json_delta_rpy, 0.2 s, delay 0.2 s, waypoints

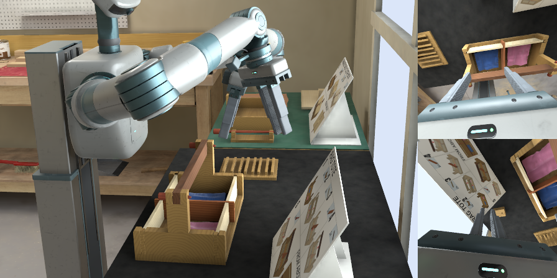R 562 -298 1143, 31 0 -95, -67 71 -22, 18. L 404 -100 1083, -28 0 -96, -2 -100 0, 99. Base. Camera 597 -1639 1559, -15 94 -31, 99 15 -3

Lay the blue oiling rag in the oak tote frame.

{"done": true}
